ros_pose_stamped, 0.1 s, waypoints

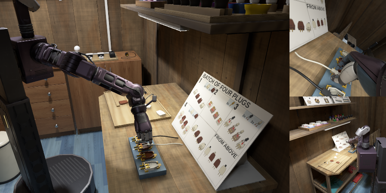R 177 -748 53, 15 -6 -99, -56 -83 -4, 8, tips 13 25 105, 13 54 105, 6 37 62, -8 34 56, -18 33 50. Base. Camera -348 -1250 587, 64 64 -42, 70 -72 -2
pose: {position: {x: 0.1771, y: -0.7482, z: 0.0530}, orientation: {x: 0.952, y: -0.294, z: 0.081, w: 0.004}}
gripper: {position: 0.0080}
thumb: {thumb_x: 0.0128, thumb_y: 0.0248, thumb_z: 0.1046}
index: {index_x: 0.0130, index_y: 0.0538, index_z: 0.1050}
middle: {middle_x: 0.0055, middle_y: 0.0370, middle_z: 0.0618}
ring: {ring_x: -0.0082, ring_y: 0.0340, ring_z: 0.0555}
little: {little_x: -0.0177, little_y: 0.0326, little_z: 0.0500}
base: {forward: 0.0000, left: 0.0000, turn_left: 0.000}

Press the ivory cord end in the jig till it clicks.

pose: {position: {x: 0.1774, y: -0.7409, z: 0.0485}, orientation: {x: 0.952, y: -0.295, z: 0.080, w: -0.001}}
gripper: {position: 0.0079}
thumb: {thumb_x: 0.0129, thumb_y: 0.0244, thumb_z: 0.1047}
middle: {middle_x: 0.0055, middle_y: 0.0372, middle_z: 0.0617}
ring: {ring_x: -0.0083, ring_y: 0.0345, ring_z: 0.0540}
little: {little_x: -0.0172, little_y: 0.0325, little_z: 0.0488}
base: {forward: 0.0002, left: 0.0002, turn_left: 0.001}
